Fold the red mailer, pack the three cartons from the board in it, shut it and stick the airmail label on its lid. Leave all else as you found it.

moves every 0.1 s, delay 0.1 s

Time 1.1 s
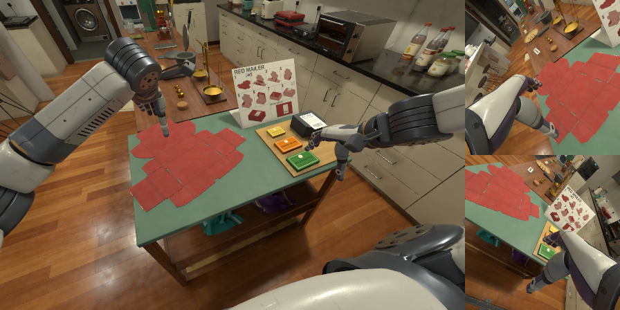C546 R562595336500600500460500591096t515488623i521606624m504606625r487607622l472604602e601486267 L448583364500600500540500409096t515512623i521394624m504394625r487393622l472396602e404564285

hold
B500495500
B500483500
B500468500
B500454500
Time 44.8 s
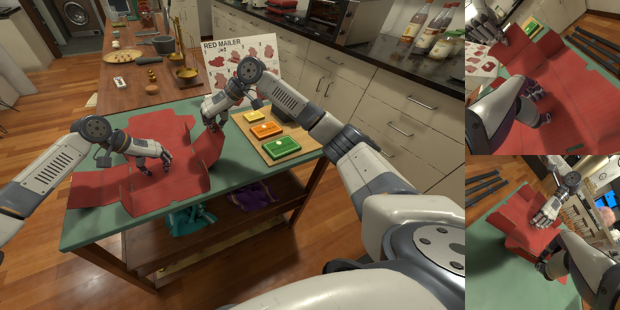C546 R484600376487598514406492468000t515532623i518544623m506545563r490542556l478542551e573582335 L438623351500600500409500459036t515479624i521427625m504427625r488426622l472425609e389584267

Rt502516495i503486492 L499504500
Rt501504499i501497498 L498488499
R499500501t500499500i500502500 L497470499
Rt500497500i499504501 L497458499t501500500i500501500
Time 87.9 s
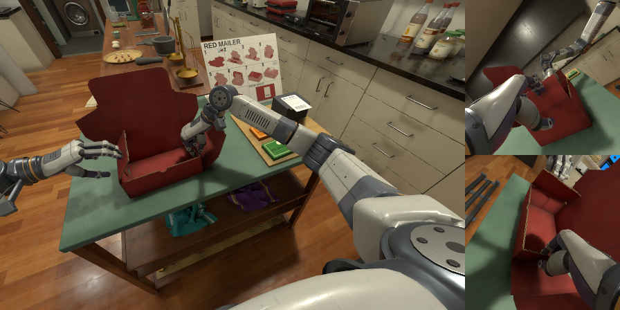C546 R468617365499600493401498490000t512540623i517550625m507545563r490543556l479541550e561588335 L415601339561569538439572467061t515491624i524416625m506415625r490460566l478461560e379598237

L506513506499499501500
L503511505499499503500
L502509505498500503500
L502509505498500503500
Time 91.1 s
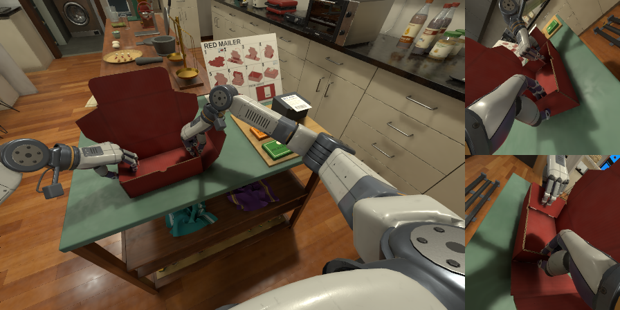C546 R468617365499600493400498490000t512540623i517550625m507545563r490543556l479541550e561588335 L418613341506597524420519443024t515471623i523432625m506431624r490459562l478460556e372583242

Lt502484496i500505499m500505499r500499499
Lt502483495i500505499m500505498
L501501503t502482495i499505499m499506498l501500499
L501502503t502481494i499506499r500500499
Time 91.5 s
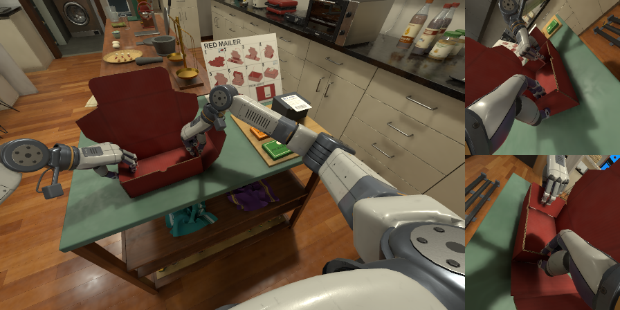C546 R468617365499600493400499490000t512540623i517550625m507545563r490543556l479541550e561588335 L418613341506597524420519443020t515469623i523435624m507433624r490458561l478460555e372583242

L500502503501500499500t502480493m500506498
Lt502480493i499507498m500507498
Lt502479493r500500499l500499499
L500502503500500498500i499508497m499508497
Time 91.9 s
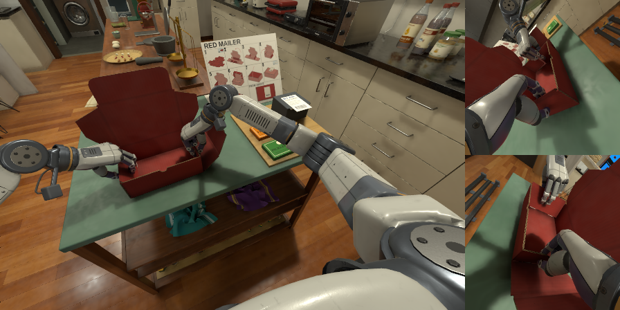C546 R468617365499600493400499490000t512540623i517550625m507545563r490543556l479541550e561588335 L418614341506597524420519443018t515468623i523435625m506434624r490459560l479460554e372584241

L500502503501500498500t503478492m499509497
L500502503501500498500t503478491i499509497m500509496
L499502503502500497500t503477491m500510496r500499499
L499502502502500497500t503476491i499510497m500511496l500500499
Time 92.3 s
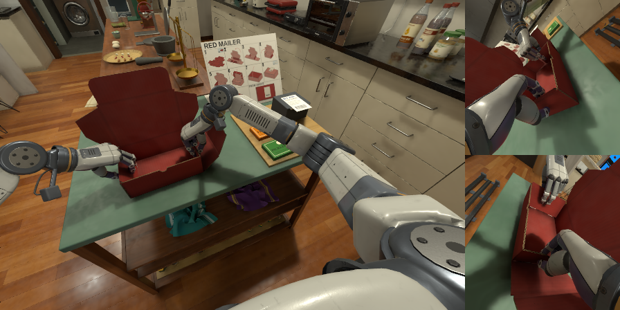C546 R468617365499600493400498490000t512540623i517550625m507545563r490543556l479541550e561588335 L417614341508597525420521443017t515467623i523436624m506434624r490459559l479459553e372584241

L499502502502500497500t503476490m499511495
L499502502502500497500t503476490i499512496m499512495r499500499
L499502502502500496500
L499502502502500496500t503475489i498513496m499514494
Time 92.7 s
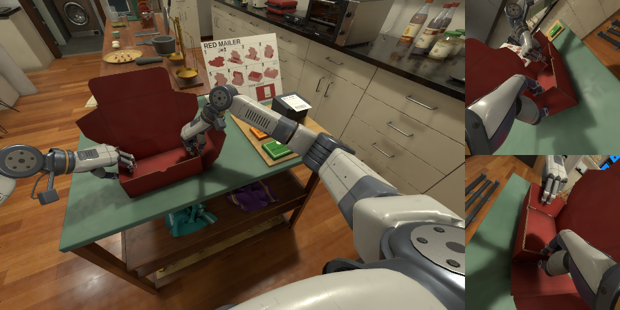C546 R468617365499600493400498490000t512540623i517550625m507545563r490543556l479541550e561588335 L417614341511595528421525444016t515465622i523435624m506433625r490458558l478459553e372585239

L499502502502500497500
L499502502502500497500t504474488i498514495m499515493r500499499l500499499
L498502502502500497500
Lt505473488i498516494m500517492
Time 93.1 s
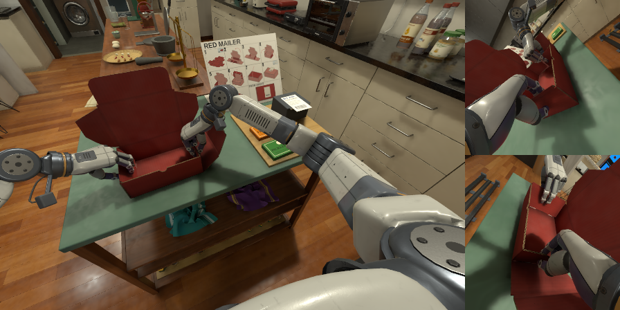C546 R468617365499600493400498490000t512540623i517550625m507545563r490543556l479541550e561588335 L417614340515594530422530445015t514464622i523435625m506433625r490458558l478459552e372587237

hold
hold
L500501503497500504500
L501501503494500508500
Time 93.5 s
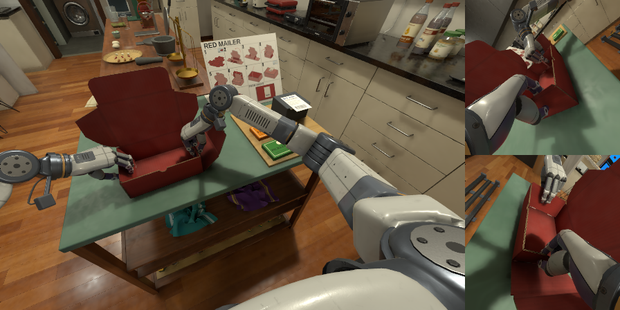C546 R468617365499600493400498490000t512540623i517550625m507545563r490543556l479541550e561588335 L417614340516594531422532445014t515463622i523435625m507433625r490457557l478458552e372587236

L502502503492500510500
L502503503492500510500
L501507502495500507500t504471486i498518493m499519491r500500499l500500499
L500513502
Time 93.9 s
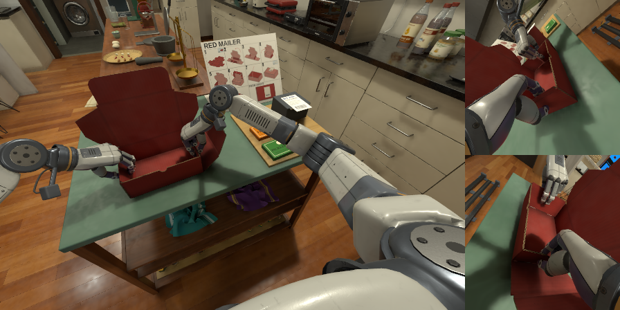C546 R468617365499600493400498490000t512540623i517550625m507545563r490543556l479541550e561588335 L417614340503598521419515443012t515463622i523437624m506435624r490457557l478458552e372583242

L500517501
L500521501t505468484i499515495m499515494
L500522501
hold
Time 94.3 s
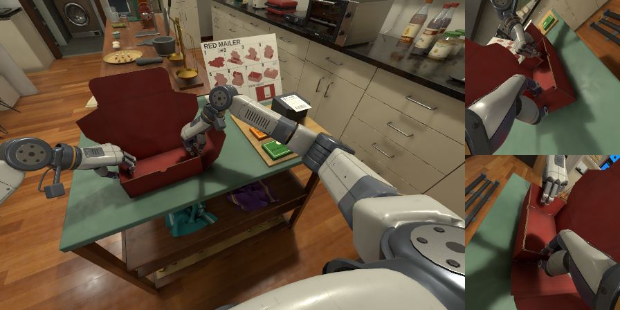C546 R468617366499600493400499490000t511540623i517550625m507545563r490543556l478541551e560588336 L416615341500598522419513443009t515463622i523439623m507437623r490456556l478458551e372583243

hold
hold
hold
L500518502498499497500t502482493i499507498m499508497
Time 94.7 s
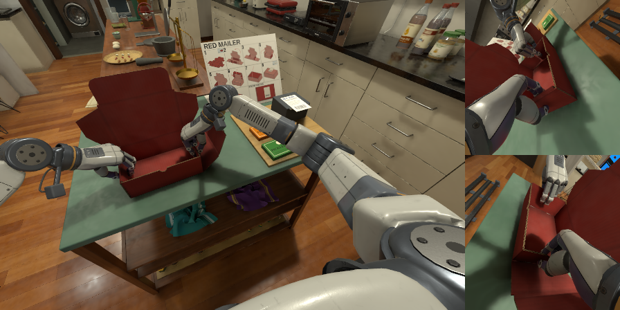C546 R468617366499600493400498490000t511540623i517550625m507545563r490543556l478541551e560588336 L416615341500598522419513443008t515463622i523440624m507438623r490456556l478458551e372583243

L501514502499499496500t500498500i500501500m500501500r500500501
L501511502500500495500t500499500i500500499m500501500r500500501
L501507502500500495500t500498500i500500499m500501500r500500501
L501503502500500496500t501497499i500501500r500500501
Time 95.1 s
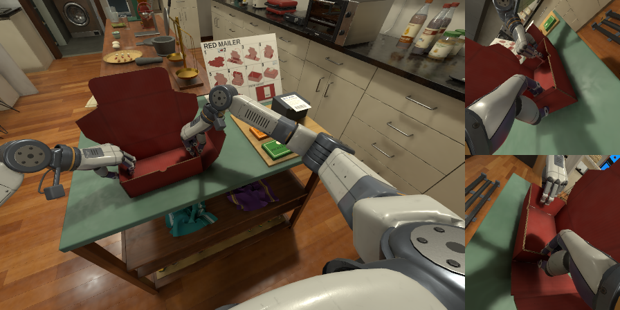C546 R468617365499600493401498490000t511540623i517550625m507545563r490543556l478541550e561588336 L417615341503597523419516443012t514466623i524440624m507437624r490456556l478458551e372584242

L501501503501500496500i500501500m500501499
L501500503t501495498
Lt501500501i500496502m499499501r500504509l501503509
Lt501495500i499498501m499501501r500504508l501503508
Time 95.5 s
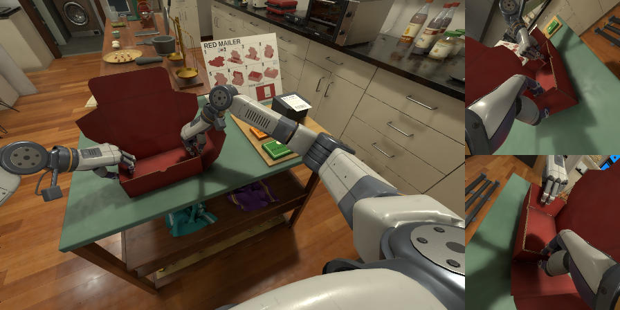C546 R468617365499600493400498490000t512540623i517550625m507545563r490543556l479541550e561588335 L417614341507597525420520443015t514468623i524439624m507437624r490456557l478458551e372584241

L500502502t502489497i499503499m499504499r500501503l501501504
Rt508526488 Lt502486496m499506498r500500497l501499497
L499503502501500498500t503480493i499507498m499509496r500500497l501499497
L499502501502500496500t504469486i498512496m499514494r500500497l501499498
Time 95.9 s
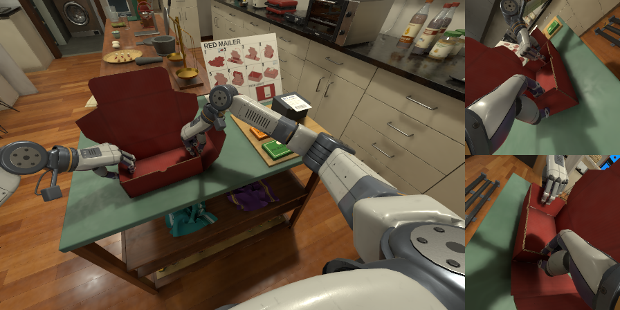C546 R468617365499600493400498490000t512540623i517550625m507545563r490543556l479541550e561588335 L417614341507597525420521443015t514468624i523439624m506437625r490459562l479461556e372585241

L498502500504500494500t505464482i498514495m499517492r500499497l500499498
L498502500505500493500t506464482i498514495m500517492
L498502500504500493500m500517491r500499497l500500498
L497502501504500493500t506466483i498514494m499518491l500499498
